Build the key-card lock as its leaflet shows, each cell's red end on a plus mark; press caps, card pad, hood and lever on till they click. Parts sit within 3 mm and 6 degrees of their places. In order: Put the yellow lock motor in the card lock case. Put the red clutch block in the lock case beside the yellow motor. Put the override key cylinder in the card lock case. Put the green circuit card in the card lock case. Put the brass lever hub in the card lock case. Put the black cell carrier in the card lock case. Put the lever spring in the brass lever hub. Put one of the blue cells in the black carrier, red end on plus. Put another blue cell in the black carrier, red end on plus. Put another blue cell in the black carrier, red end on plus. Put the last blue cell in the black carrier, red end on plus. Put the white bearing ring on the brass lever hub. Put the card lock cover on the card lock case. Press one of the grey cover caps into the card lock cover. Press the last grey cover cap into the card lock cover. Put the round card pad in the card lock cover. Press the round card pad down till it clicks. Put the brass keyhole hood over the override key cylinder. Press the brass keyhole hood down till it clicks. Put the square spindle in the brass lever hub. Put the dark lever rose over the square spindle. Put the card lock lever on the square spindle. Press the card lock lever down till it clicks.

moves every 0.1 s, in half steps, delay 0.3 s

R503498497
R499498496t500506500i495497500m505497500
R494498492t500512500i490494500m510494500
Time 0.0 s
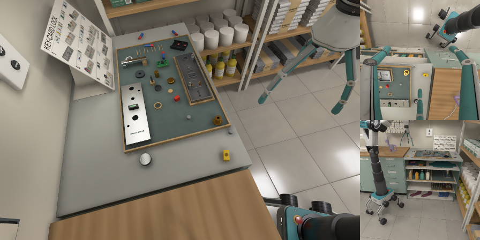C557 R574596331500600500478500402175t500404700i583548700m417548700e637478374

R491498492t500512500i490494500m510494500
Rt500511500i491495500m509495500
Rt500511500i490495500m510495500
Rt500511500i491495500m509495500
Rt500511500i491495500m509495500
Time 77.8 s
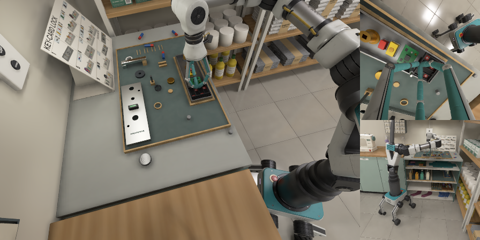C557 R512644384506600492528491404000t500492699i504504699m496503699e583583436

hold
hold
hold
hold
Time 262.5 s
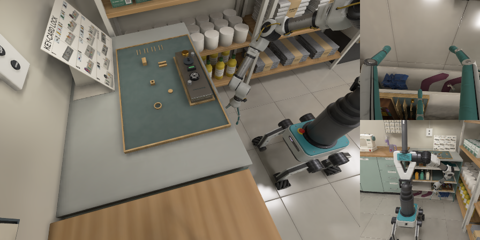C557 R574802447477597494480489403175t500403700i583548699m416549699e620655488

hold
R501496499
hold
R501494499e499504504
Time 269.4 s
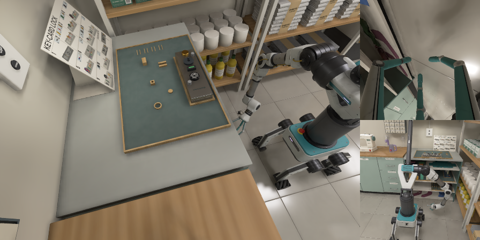C557 R590843430444564447583543464057t500465699i530518699m470518699e635711494

R524490524534480548500e525528474
R521488521533484544500e524526476
R520488520529488539500e522522477
R519486515526490534500e518520479
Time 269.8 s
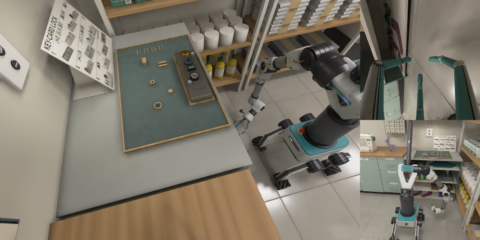C557 R594843434432553449566575489057t500465699i530518699m470518699e640716489

R516488513523492528500
R511488508517492522500
R510492507513494515500
R506494506507498510500
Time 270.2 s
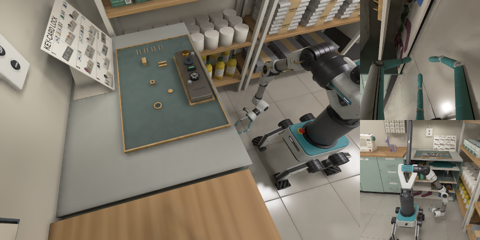C557 R597840438424544452545589510057t500465699i530518699m470518699e644720486

R503496503504500504500
hold
R500496500
hold
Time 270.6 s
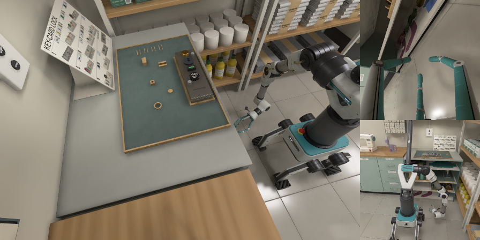C557 R599839440422540453535592519057t500465699i530518699m470518699e646721484

hold
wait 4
B502502500
B508507500
B517514500
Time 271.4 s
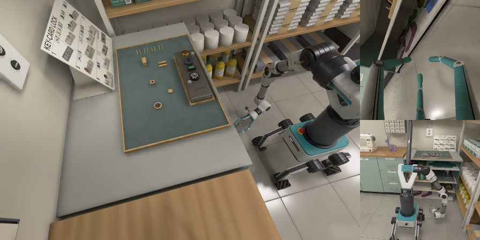C557 R599839440421540453534592520057t500465699i530518699m470518699e646721484

R500496500 B526521500
B534528499
B541533499
B546537500
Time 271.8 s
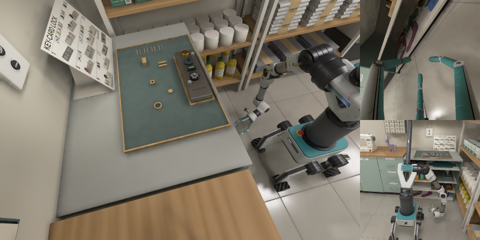C557 R595839435421539453534592520057t500465699i530518699m470518699e643721481

B549539500
B551541500
B551541500
B550540499
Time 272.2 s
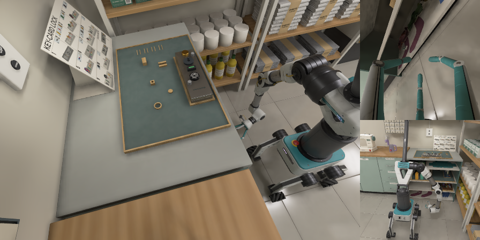C557 R581839416421540453534592520057t500465699i530518699m470518699e631721464

B547537499
B541533500
B535528500
B527522500
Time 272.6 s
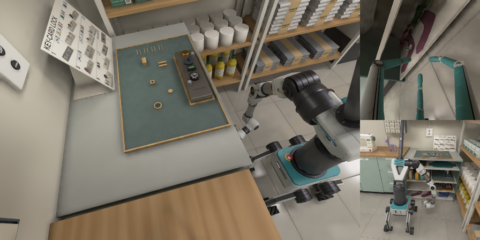C557 R565839394421540453534592520057t500465699i530518699m470518699e614721441

B519515500
B510507500
hold
hold
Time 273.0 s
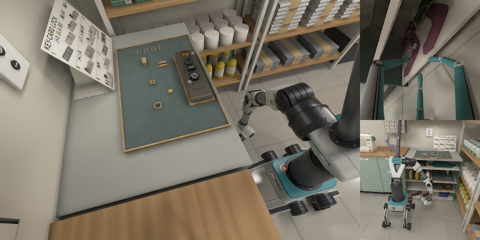C557 R554839380421540453534592520057t500465699i530518699m470518699e602721425

hold
hold
R499498499
R489508494
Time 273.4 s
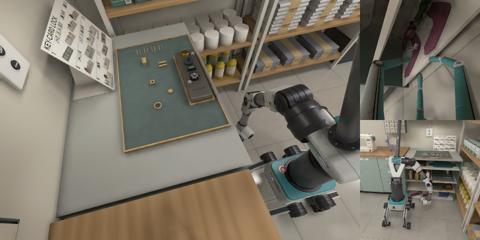C557 R553839379421539453534592520057t500465699i530518699m470518699e600721422

R477518489500498500500
R462530482
R450534479501498501500
R443532475501498501500
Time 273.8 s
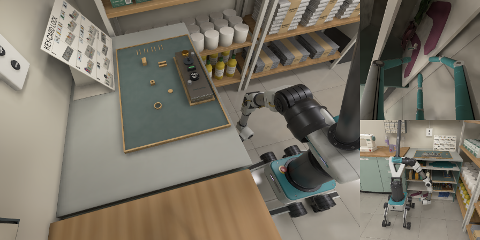C557 R552840378421539453534592520057t500465699i530518699m470518699e600722422

R439526474
R435514472
R433506471
R433500471
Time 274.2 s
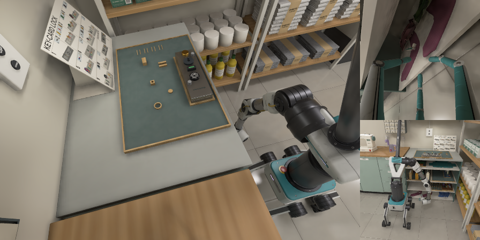C557 R543846374421539452533592520057t500465699i530518699m470518699e597727414

R433498471
R433496471
R430496471
R432496469
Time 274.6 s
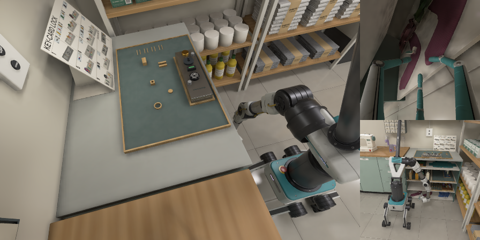C557 R531848369421539452533592520057t500465699i530518699m470518699e591730409

R433496471
R433496471
R435496472
R442496474
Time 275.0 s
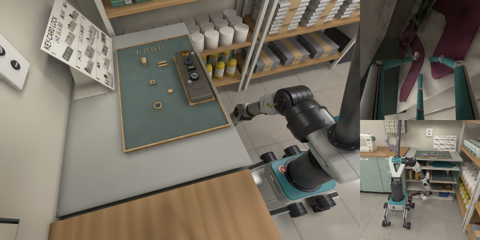C557 R519848364421539452533592521057t500465699i530518699m470518699e585730406

R452494481
R472496486
hold
hold
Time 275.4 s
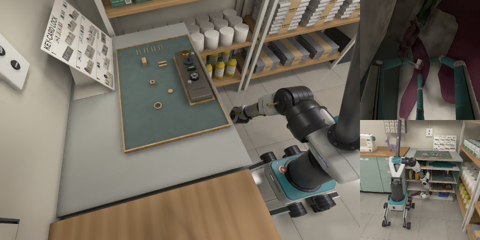C557 R507848359421539452533592520057t500465699i530518699m470518699e579731402

hold
R497498492
R493502482500498500500
R487504473
R487504473
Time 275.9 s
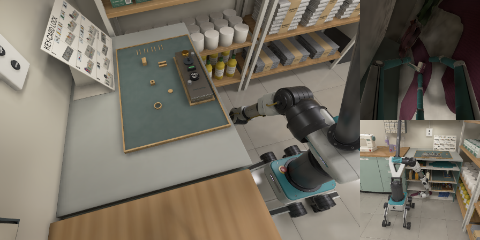C557 R505848358421539452533592521057t500465699i530518699m470518699e577731400

R488502475
R488502477
R490502482
R490500482
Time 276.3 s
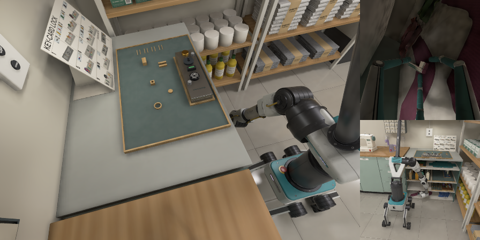C557 R503849353422539451533592521057t500465699i530518699m470518699e576732396

R490500485
R489498486
R494498489
hold
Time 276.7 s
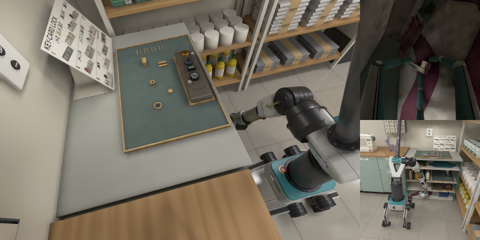C557 R501850350422539451533592521057t500465699i530518699m470518699e575733392

hold
Rt500503500i498499500m501499500
Rt500505500i496498500m503498500
Rt500505500m504498500
Rt500505500i496498500
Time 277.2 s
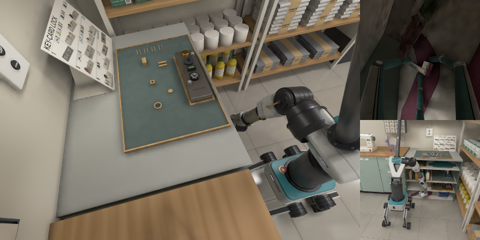C557 R499851348422539451533592521057t500465699i530518699m470517699e574734389

Rt500505500i496498500m504498500
Rt500505500i496498500
Rt500505500i496498500m503498500
Rt500505500i501500500m499500500
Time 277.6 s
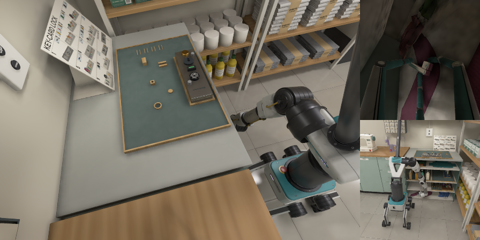C557 R500851348422539451533592521048t500471699i527515699m474515699e574734389

Rt500505500
Rt500505500i501501500
Rt500505500
Rt500505500
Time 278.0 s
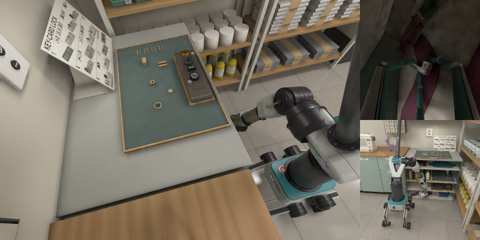C557 R500851348422539451533592521040t500478699i525514700m475514699e574734389

Rt500505500
Rt500505500
Rt500505500
Rt500505500
